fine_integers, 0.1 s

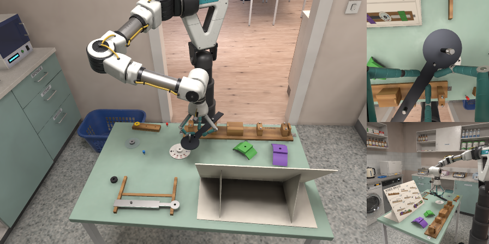R 402 -201 99, -2 0 -100, -85 -52 2, 34, tips 0 -26 167, 19 11 166, -18 11 166. Base. Camera 1171 -495 877, -74 22 -64, 34 94 -7
40221,-20072,9877,27263,-15344,-289,3376,0,-2637,16690,1879,1149,16592,-1824,1128,16628,0,0,0

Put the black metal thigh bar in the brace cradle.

39658,-13381,10665,24950,-18715,-377,1881,0,-1794,16362,1872,555,16487,-1811,535,16520,5,-4,1
